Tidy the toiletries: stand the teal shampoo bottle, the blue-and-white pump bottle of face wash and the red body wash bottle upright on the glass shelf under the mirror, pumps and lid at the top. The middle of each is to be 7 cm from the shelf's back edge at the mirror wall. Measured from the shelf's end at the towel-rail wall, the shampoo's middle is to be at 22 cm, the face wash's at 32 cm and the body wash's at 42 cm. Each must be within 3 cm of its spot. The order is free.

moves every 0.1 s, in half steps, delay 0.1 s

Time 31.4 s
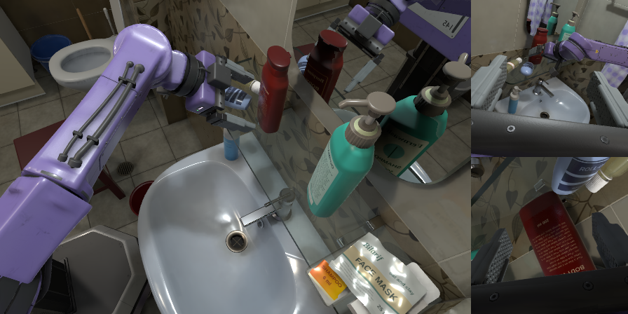C558 R503608349575564519508462592094e437575257 L407557390593507463463490407094e296603440

R400546496574564518500
R400558496574564518500
R402566498574566518500
R412574504574566516500
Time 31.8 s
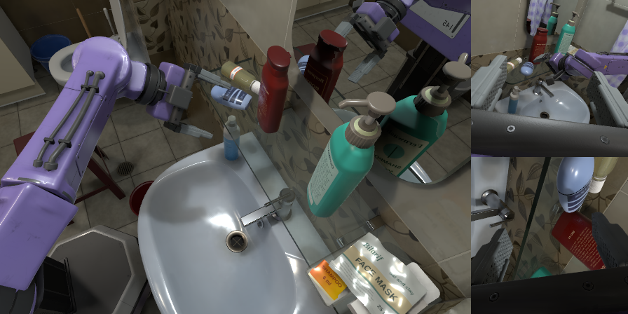C558 R484617348576563518546430554094e438576255 L407557390593507463463490407094e296603440

R424578512574566516500e523538525
R445584521574566516500
R465590529574568518500
R485596538574568516500
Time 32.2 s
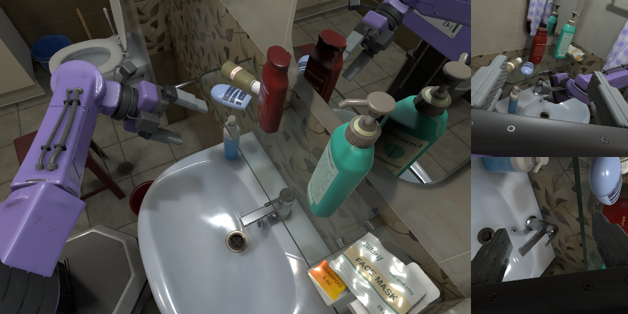C558 R474630351576563516563423501094e442583260 L407557390593507463463490407094e296603440

R501600546574568516500
R511604554574568514500
R517604556574568514500
R521600553574568514500
